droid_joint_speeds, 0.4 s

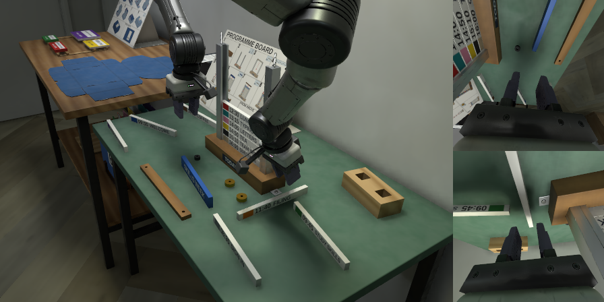R joints 60 29 -124 82 27 -41 -81, 474 -199 803, 38 0 -93, -1 100 0, 30. L joints 67 20 -122 104 56 -66 8, 343 86 894, 0 11 -99, -100 3 0, 32. Torso joints 541. Camera -94 -813 1337, 46 73 -50, 85 -53 1

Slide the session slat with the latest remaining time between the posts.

[0.00, 0.00, 0.00, 0.00, 0.00, 0.00, 0.00, 0.68, -0.22, 0.51, -0.11, 0.20, -0.44, -0.09, -0.08, 0.66, -0.001]
